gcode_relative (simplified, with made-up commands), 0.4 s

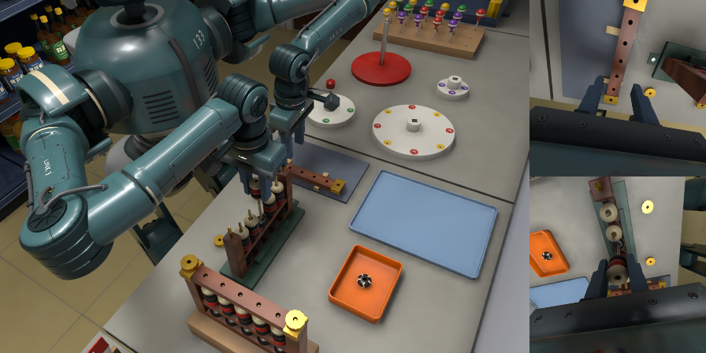R 353 -47 168, 0 1 -100, -98 -17 0, 27. L 285 137 107, 1 0 -100, 18 -98 0, 42. Base. Camera 743 -386 744, -51 47 -72, 74 67 -8

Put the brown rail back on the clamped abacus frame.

T1 G91 G1 X-1.7 Y-0.4 Z-8.5 A0.0 B0.0 C0.0 S14.0
T2 G91 G1 X10.1 Y1.7 Z-19.3
